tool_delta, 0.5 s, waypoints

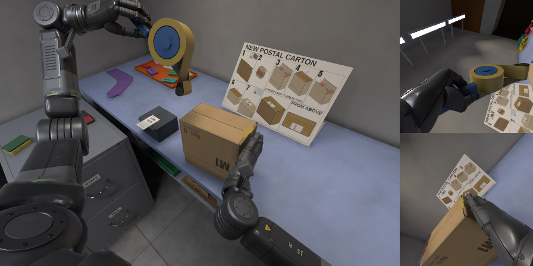R 69 400 387, -43 8 90, 90 16 41, 29, tips 56 104 74, 27 143 97, 4 153 102, -18 145 97, -41 125 83. L -151 140 568, 81 47 35, -58 71 39, 13, tips 25 -34 123, 19 -64 126, 4 -59 125, -12 -54 120, -27 -56 109. Base. Head 35 40. Camera 1358, -2 68 73, 100 3 0

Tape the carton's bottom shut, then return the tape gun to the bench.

R490501501500500500500t500500500i500500500m500500500r500499501l500501499 L523390519474499530487t498460478i501529487m500509496r501506497l500499500 B500500500 E499500
